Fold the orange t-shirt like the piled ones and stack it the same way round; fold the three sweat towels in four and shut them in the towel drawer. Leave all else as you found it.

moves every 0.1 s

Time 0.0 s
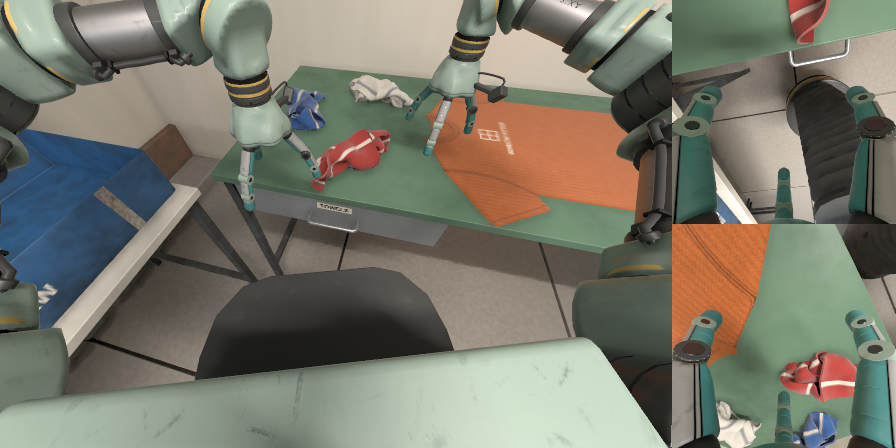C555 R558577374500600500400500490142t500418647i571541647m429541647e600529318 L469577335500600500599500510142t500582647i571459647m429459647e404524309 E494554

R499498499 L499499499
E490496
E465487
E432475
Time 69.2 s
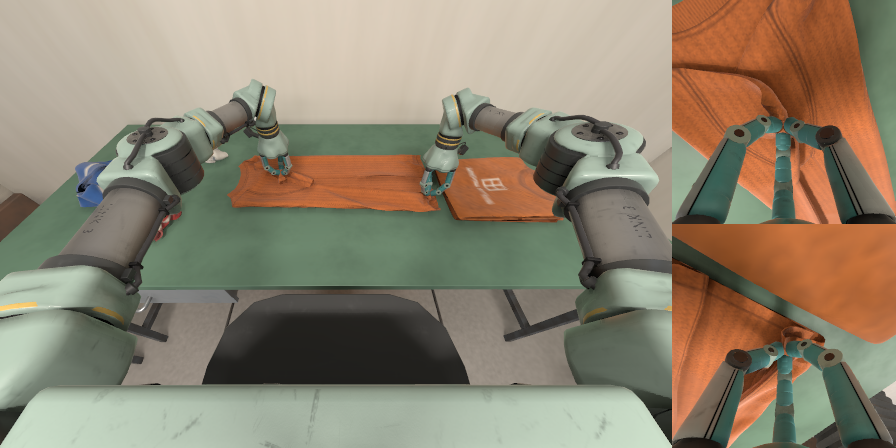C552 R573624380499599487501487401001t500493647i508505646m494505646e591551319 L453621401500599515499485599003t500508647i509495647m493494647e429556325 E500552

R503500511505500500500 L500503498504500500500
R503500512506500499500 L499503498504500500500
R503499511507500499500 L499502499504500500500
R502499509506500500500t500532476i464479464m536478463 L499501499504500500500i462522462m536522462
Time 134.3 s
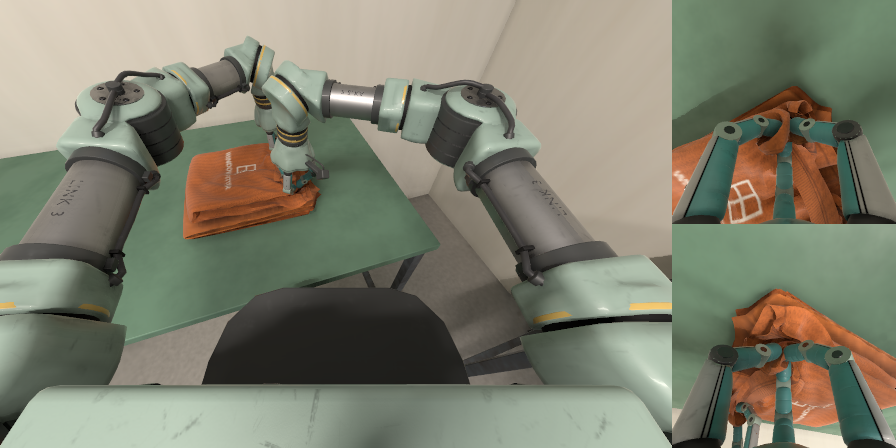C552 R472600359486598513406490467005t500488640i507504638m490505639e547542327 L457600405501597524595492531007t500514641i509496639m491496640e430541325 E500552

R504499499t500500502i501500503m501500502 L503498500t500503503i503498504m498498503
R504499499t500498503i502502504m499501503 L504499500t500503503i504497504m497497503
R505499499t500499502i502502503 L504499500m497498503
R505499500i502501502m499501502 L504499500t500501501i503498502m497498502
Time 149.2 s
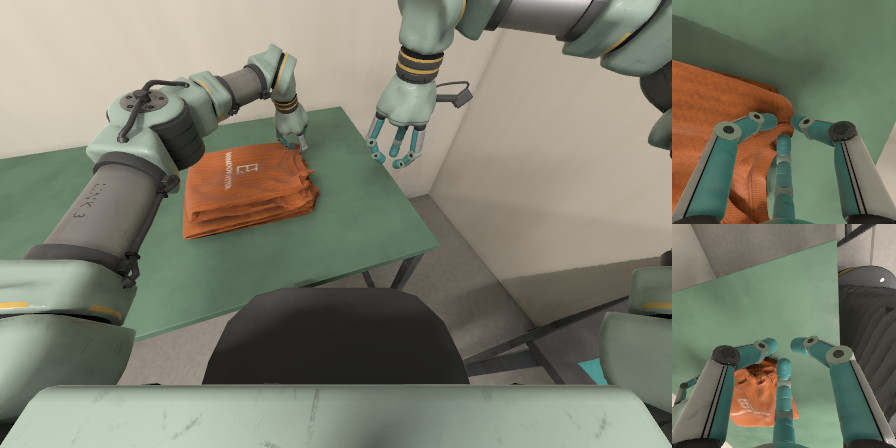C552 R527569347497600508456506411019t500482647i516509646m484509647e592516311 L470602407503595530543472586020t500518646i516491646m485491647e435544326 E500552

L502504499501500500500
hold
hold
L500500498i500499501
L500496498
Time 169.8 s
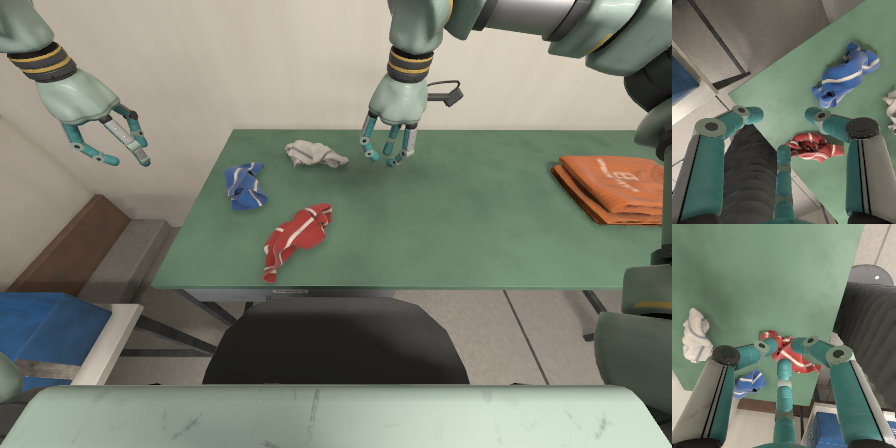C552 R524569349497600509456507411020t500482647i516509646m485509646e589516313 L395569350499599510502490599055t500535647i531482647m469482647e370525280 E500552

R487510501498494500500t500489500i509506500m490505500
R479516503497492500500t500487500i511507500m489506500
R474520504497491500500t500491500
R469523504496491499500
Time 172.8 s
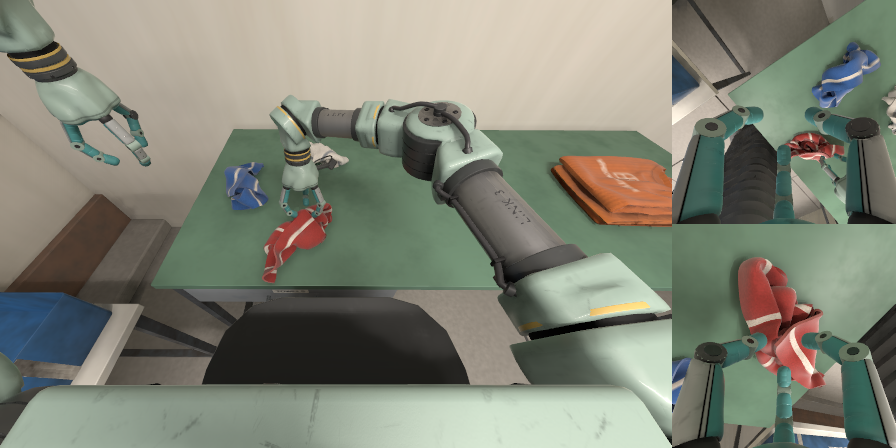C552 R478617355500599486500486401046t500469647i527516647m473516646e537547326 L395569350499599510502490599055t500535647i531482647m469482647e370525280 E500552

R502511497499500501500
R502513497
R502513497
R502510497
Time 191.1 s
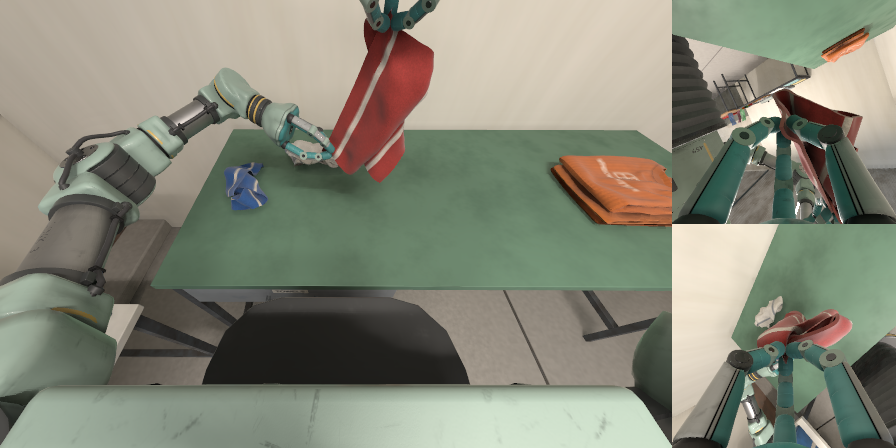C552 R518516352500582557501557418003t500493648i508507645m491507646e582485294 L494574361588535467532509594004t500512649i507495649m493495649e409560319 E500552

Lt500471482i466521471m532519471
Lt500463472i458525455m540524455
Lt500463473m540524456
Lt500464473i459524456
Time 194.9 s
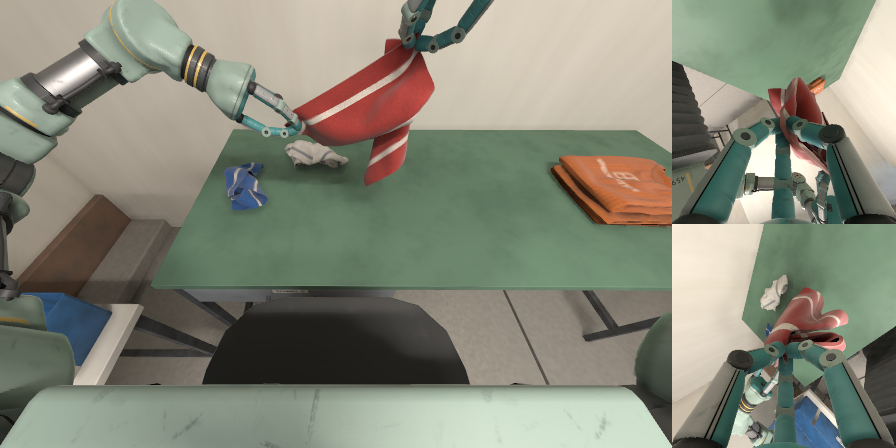C552 R529522353472580552492552415003t500493648i508506645m491508647e603501295 L477557358580560509499487599000t500511648i505496648m495495648e385543304 E500552

R512511500499497511500 L490471493509488510500
R509512501498497511500 L495470493508490510500
R508513500497496512500 L498469494507493511500
R506516500497496513500 L501469494506495511500
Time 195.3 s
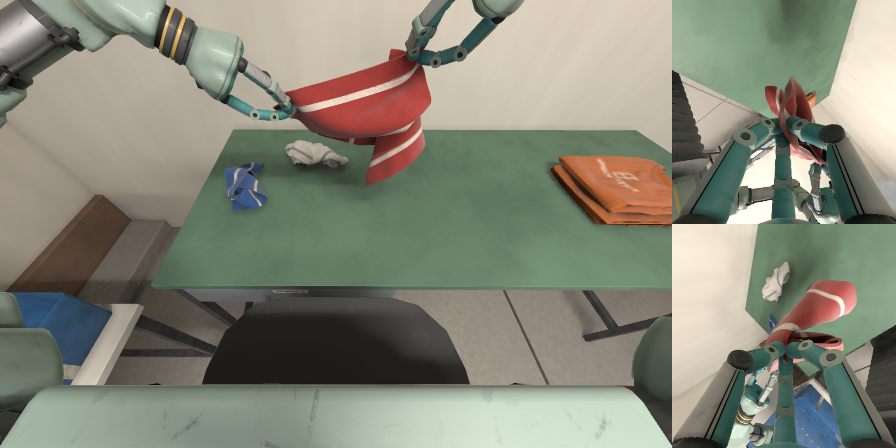C552 R531527354460577549489549414003t500493648i508506645m492508647e610510296 L475548357571567522490478597000t500511648i505496648m495495648e383534300 E500552

R506518500497495514500 L502468495505496512500
R506521500497495514500 L503466495505496512500e514461498
R505522500497495514500 L502465495506496512500
R504523500497496514500 L502465494506496512500
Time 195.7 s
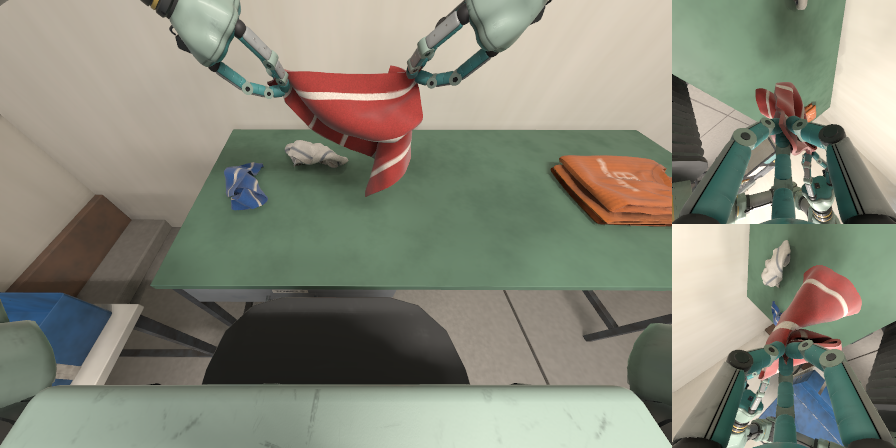C552 R533533354446572544486544411003t500493647i508506645m492508647e617521295 L475537356560574530490470595000t500511648i505496648m495495648e387522299 E500552

R504524500497496514500 L502465494506496512500
R503524500497496514500 L503466495505496512500
R503523500497495514500 L503467496505496511500
R502522500497495514500 L503469497505496511500
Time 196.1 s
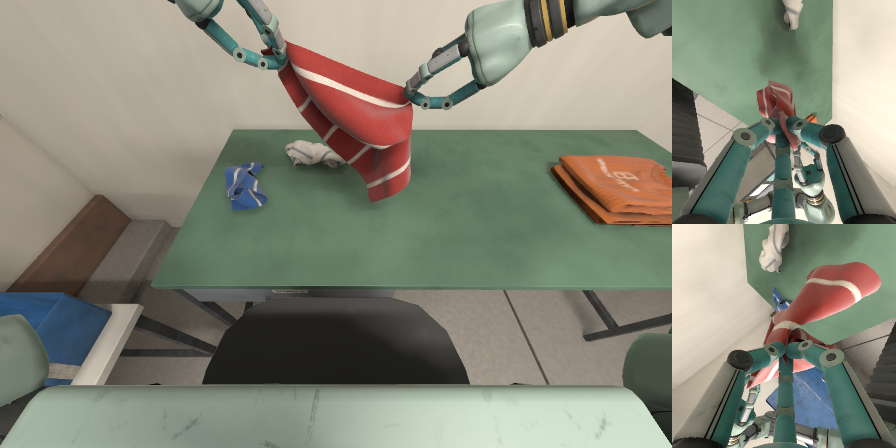C552 R533541355433564539484539409003t500493648i507506645m492508647e623533294 L476527355548580537490464593000t500511648i505496648m495495648e392510298 E500552

R502520500497495514500 L503470497505496511500
R499519500497496513500 L505471497505496511500
R496518500497496513500 L507472497504497511500
R491518500497496512500 L511473498503497510500
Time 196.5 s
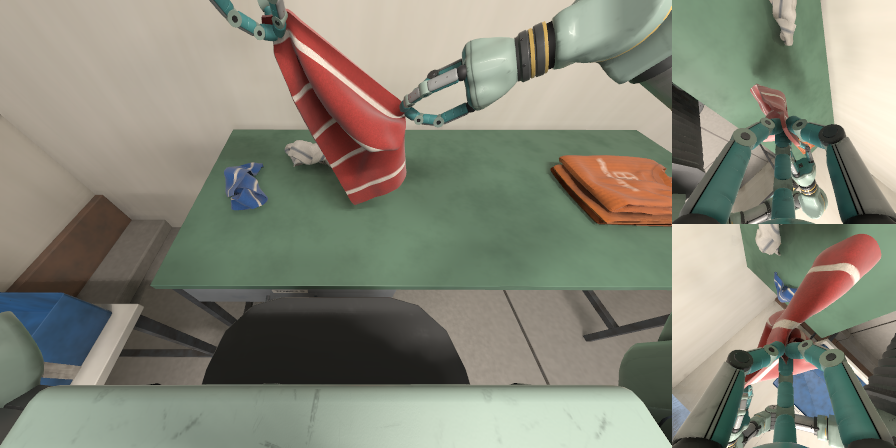C552 R532548355423554533484533407003t500493648i507506644m492508647e626543292 L477518355537583542491458590000t500511648i505496648m495495648e400499296 E500552

R487518500496496512500 L515473498502497510500
R482517500496496512500 L519473498503497509500
R479517500496495512500 L522473498503497509500
R477516500497495512500 L523475498503498509500
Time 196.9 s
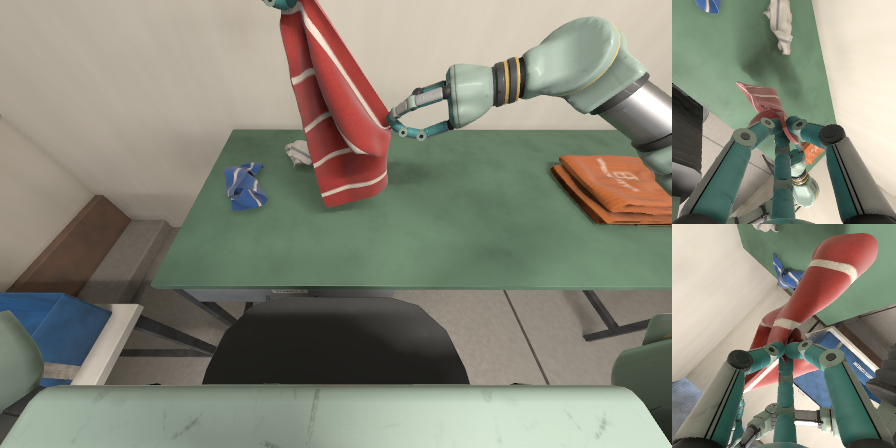C552 R527553355414544527484527405003t500493648i507506644m492508647e625551294 L483510355526585545493455589000t500511648i505495648m495495648e411490295 E500552

R476515500497495512500 L523476498502497510500
R476514500496496512500 L522478498502497510500
R478512499496496512500 L521480498503497509500
R481510499496496512500 L518483498503498509500
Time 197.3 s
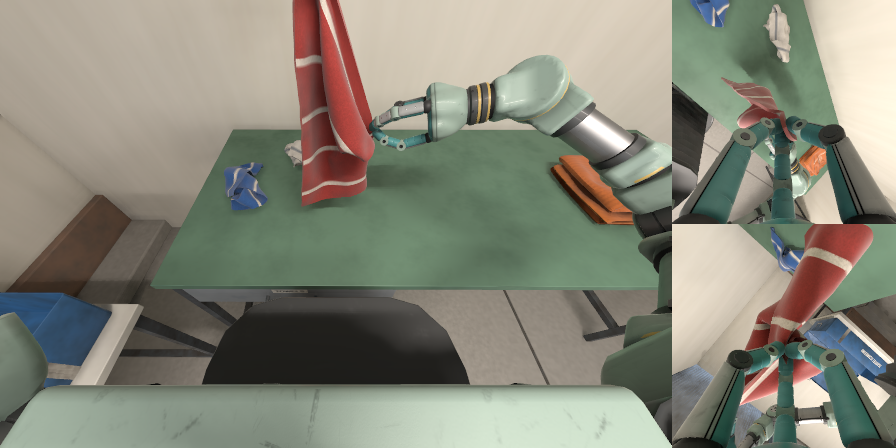C552 R519558355408533520486521403003t500492648i507506644m492508647e622559297 L491504355515587548496453588001t500511648i505495648m495495648e425482293 E500552

R485508499497496511500 L514486498503498509500
R489505499498497508500 L508490498
R494503499 L503494498
hold
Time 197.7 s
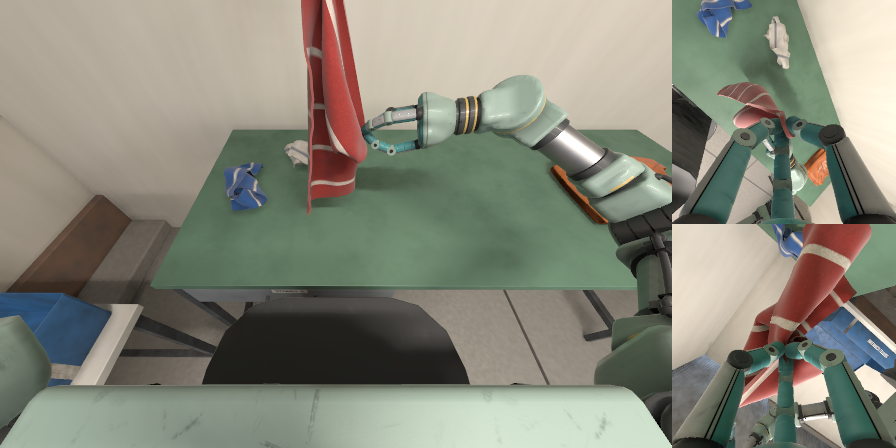C552 R516559355405525517487517402003t500492648i507506644m492508647e619565298 L494501355508587549498451587001t500511648i505495648m496494648e434478291 E500552

hold
hold
hold
hold
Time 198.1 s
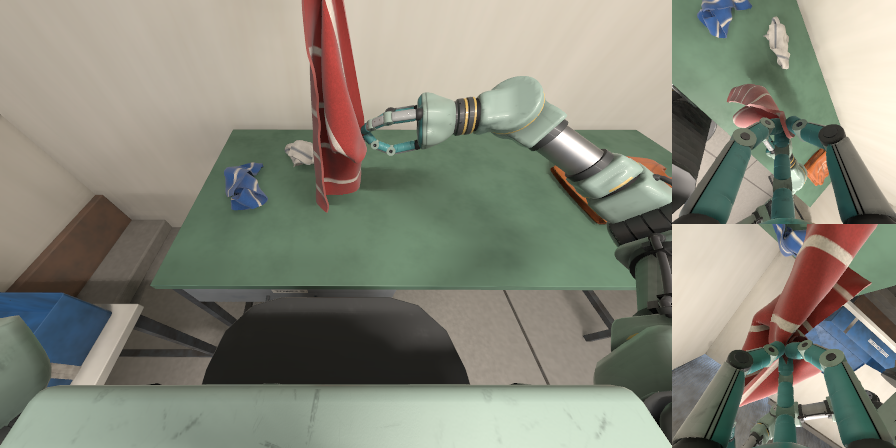C552 R516559355405525517487517402003t500492648i507506644m492508647e619566298 L494501355508587549498451587001t500511648i505495648m496494648e434478291 E500552

hold
Rt500534474i466479468m535477464
Rt500521484i477485481m525483477
Rt500496496i500499497m501497494
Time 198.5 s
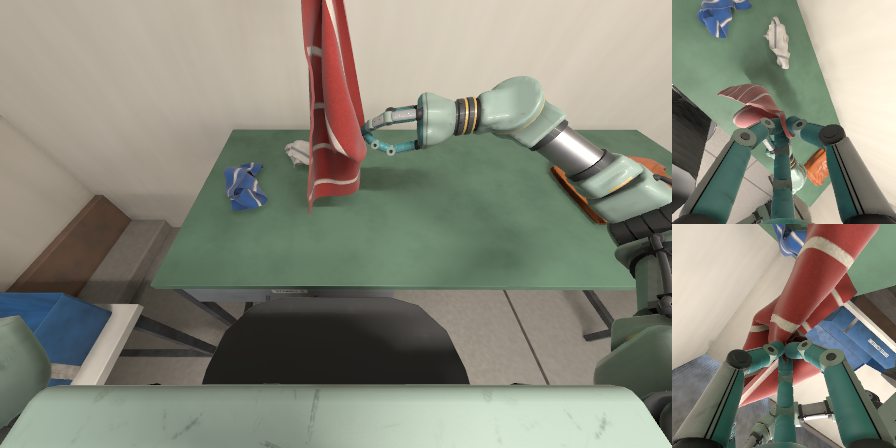C552 R516559355405525517487517402004t500491647i508505644m491507646e619566298 L494501355508587549498451587001t500511648i505495648m496494648e434478291 E500552

Rt500477499i519510502m483508500
Rt500476500i522513503m480511501
Rt500479500i520512503m480512502
Rt500493500i509505501m491505501
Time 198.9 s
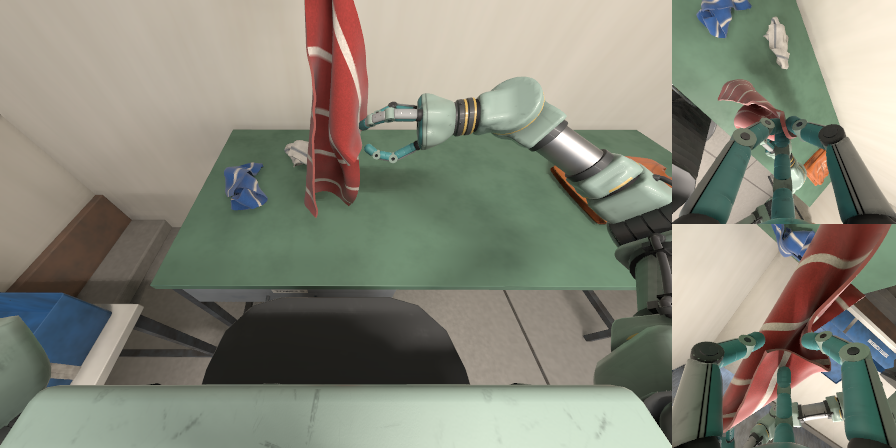C552 R516560355405525517487517402052t500465646i529517646m471517647e619566298 L494501355509586550498450587000t500511648i505495648m496495648e434478290 E500552

Rt500499500i502501500m498501500
Rt500502500
hold
Rt500501500m501499500
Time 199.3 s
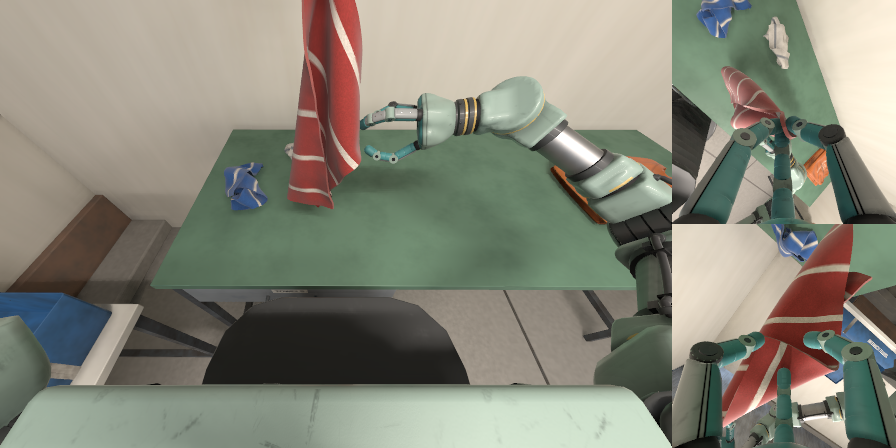C552 R516560355405525517487517402051t500466646i529517646m470517647e619566298 L494501355509586550498450587000t500511648i505495648m496495648e434478290 E500552

hold
hold
hold
hold
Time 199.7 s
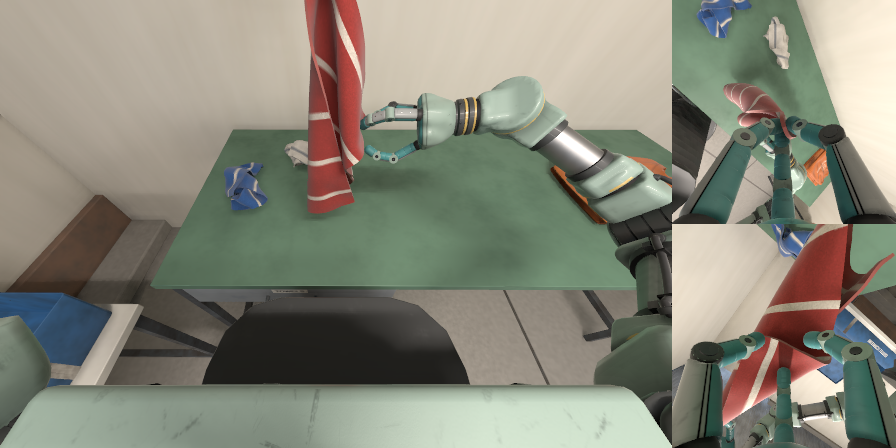C552 R516560355405525517487517402051t500467646i529517646m471516647e619566298 L494501355509586549498451587000t500511648i505495648m496495648e434478290 E500552

hold
hold
hold
hold
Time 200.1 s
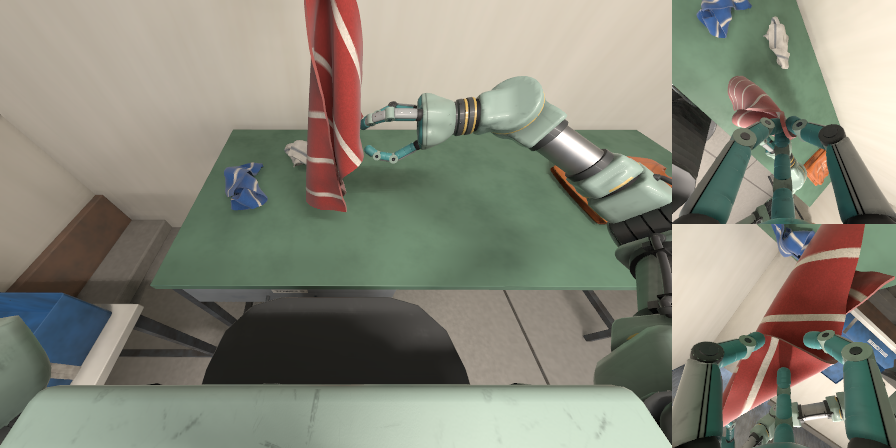C552 R516560355405525517487517402051t500467646i529517646m471516647e619566298 L494501355509586549498451587000t500511648i505495648m495495648e434478290 E500552

hold
hold
hold
hold
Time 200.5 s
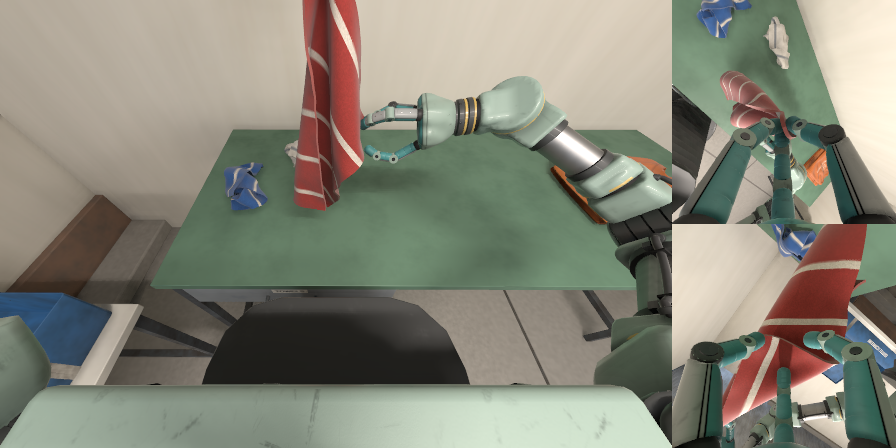C552 R516560355405525517487517402051t500467646i529517646m471516647e619566298 L494501355509586549498451587000t500511648i505495648m495495648e434478290 E500552

hold
hold
hold
hold
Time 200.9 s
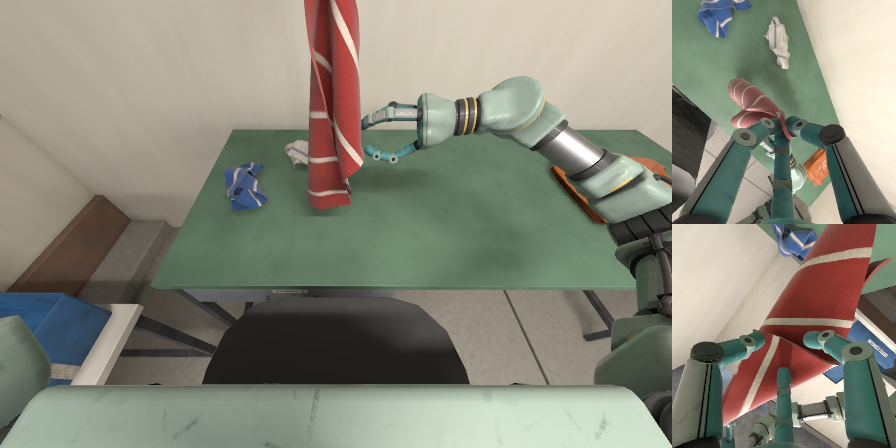C552 R516560355405525517487517402051t500467646i529517646m471516647e619566298 L494501355509586549498451587000t500511648i505495648m495495648e434478290 E500552

hold
hold
hold
hold
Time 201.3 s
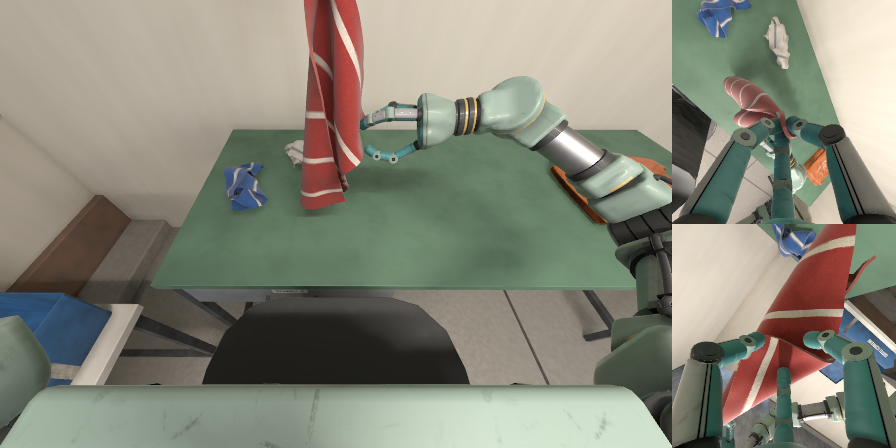C552 R516560355405525517487517402051t500467646i529517646m471516647e619566298 L494501355509586549498451587000t500511648i505495648m495495648e434478290 E500552

hold
hold
hold
hold
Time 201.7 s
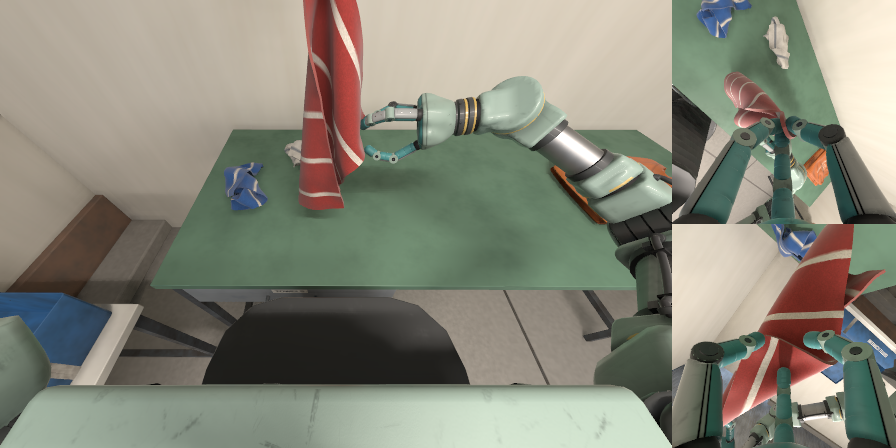C552 R516560355405525517487517402051t500467646i529517646m471516647e619566298 L494501355509586549498451587000t500511648i505495648m495495648e434478290 E500552

hold
R497498498
R496498498
hold
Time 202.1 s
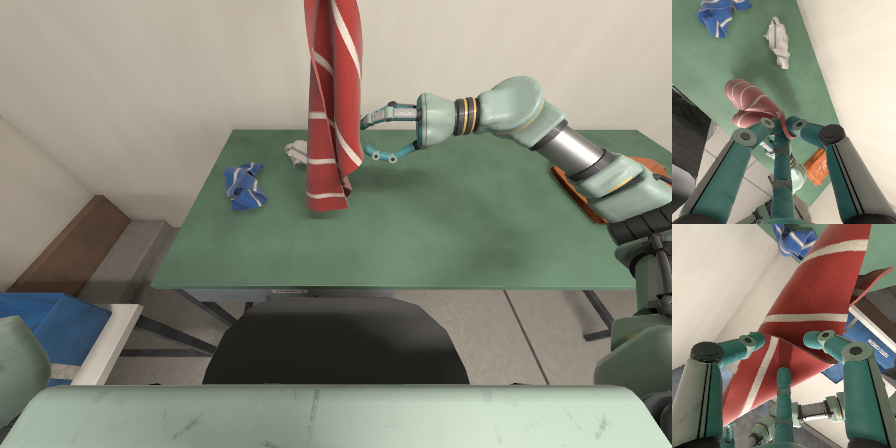C552 R515559355405525517487517402051t500467646i529517646m471516647e619566298 L494501355509586549498451587000t500511648i505495648m495495648e434478290 E500552

R497499499
hold
hold
hold
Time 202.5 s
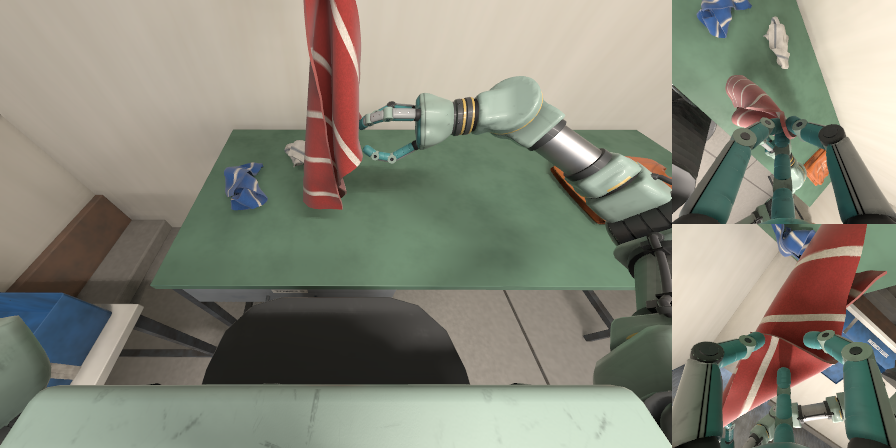C552 R515560355405525517487517402051t500467646i529517646m471516647e619566298 L494501355509586549498451587000t500511648i505495648m495495648e434478290 E500552

hold
hold
hold
hold
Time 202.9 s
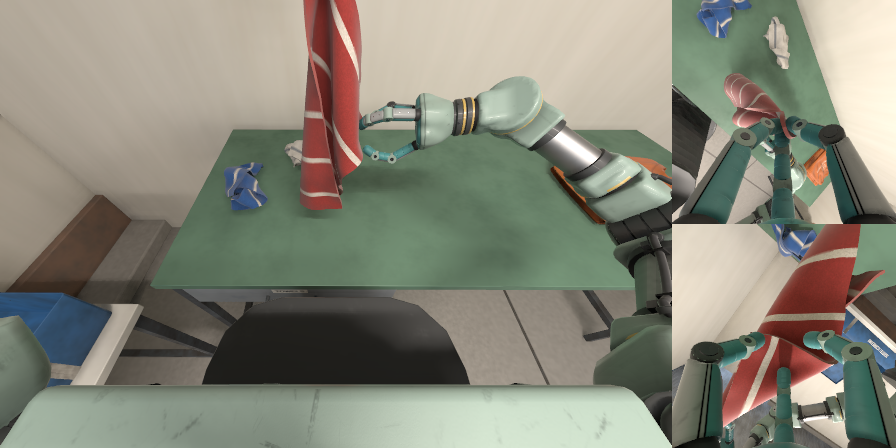C552 R515560355405525517487517402051t500467646i529517646m471516647e619566298 L494501355509586549498451587000t500511648i505495648m495495648e434478290 E500552

hold
hold
hold
hold
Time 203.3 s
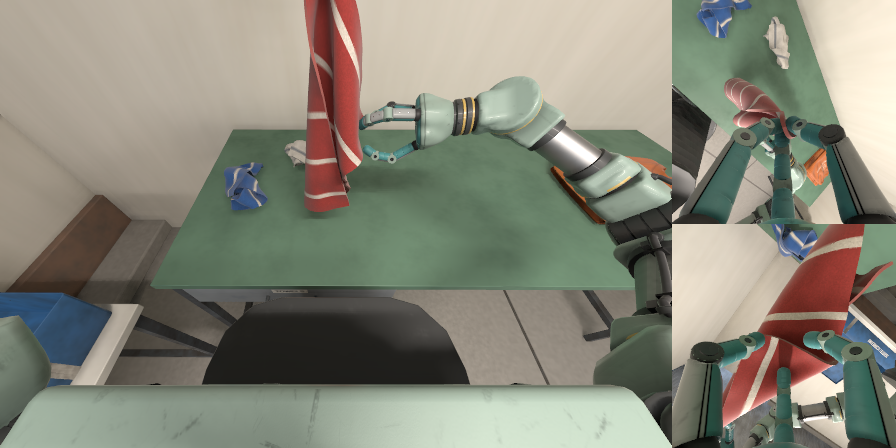C552 R515560355405525517487517402051t500467646i529517646m471516647e619566298 L494501355509586549498451587000t500511648i505495648m495495648e434478290 E500552

hold
hold
hold
hold
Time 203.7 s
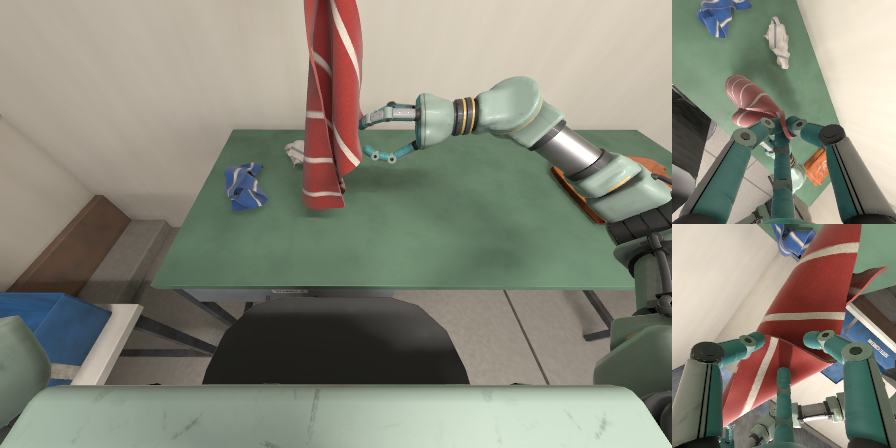C552 R515560355405525517487517402051t500467646i529517646m471516647e619566298 L494501355509586549498451587000t500511648i505495648m495495648e434478290 E500552

hold
hold
hold
hold
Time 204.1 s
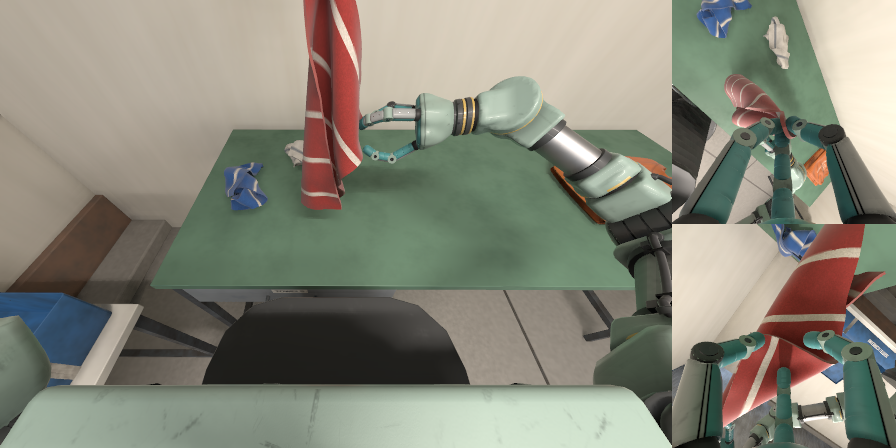C552 R515560355405525517487517402051t500467646i529517646m471516647e619566298 L494501355509586549498451587000t500511648i505496648m495495648e434478290 E500552

hold
hold
hold
hold
